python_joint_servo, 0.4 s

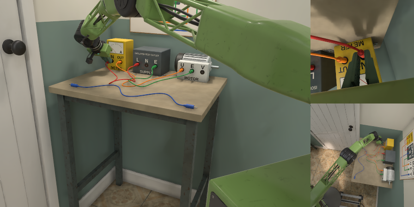R joints -13 72 43 125 -52 -89, 1261 124 48, 51 -54 -67, 73 69 0, 12. Torso joints 653. Base. Camera -90 436 336, 86 -37 -35, -39 -92 3
arm.servo_j([-0.231, 1.257, 0.749, 2.185, -0.903, -1.562])
arm.gripper.move(0.012)
torso.move(0.653)
base.move(0.000, 0.000, 0.000)

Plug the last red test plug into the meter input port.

arm.servo_j([-0.219, 1.277, 0.697, 2.204, -0.911, -1.602])
arm.gripper.move(0.000)
